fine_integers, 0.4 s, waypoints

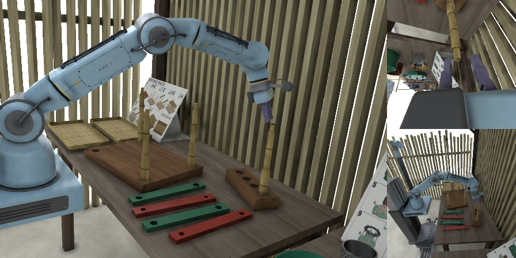R 726 -233 1050, 19 -30 -94, 85 53 0, 34. Base. Camera -93 -967 1308, 56 78 -28, 82 -57 8
72624,-23281,105004,13622,24690,-2456,3356,0,0,0

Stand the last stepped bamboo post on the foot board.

73457,-24756,98683,13667,24708,-2367,3356,3,-17,0
